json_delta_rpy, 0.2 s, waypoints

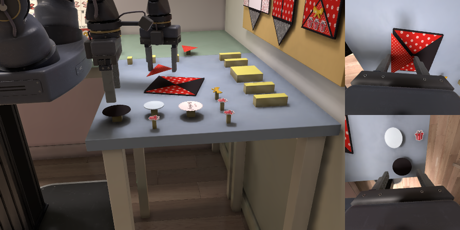R 292 -272 78, 0 0 -100, 0 -100 0, 78. L 408 -38 56, 0 1 -100, 96 -29 0, 63. Camera 399 -920 313, 3 90 -43, 100 -6 -4

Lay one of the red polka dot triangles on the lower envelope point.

{"right": {"position": {"x": 0.9, "y": 0.2, "z": 0.6}, "rotation": {"roll": 0.0, "pitch": -0.4, "yaw": 0.2}}, "left": {"position": {"x": -0.3, "y": -6.0, "z": -10.0}, "rotation": {"roll": -0.2, "pitch": 0.0, "yaw": 0.1}, "grip": 0.54}}
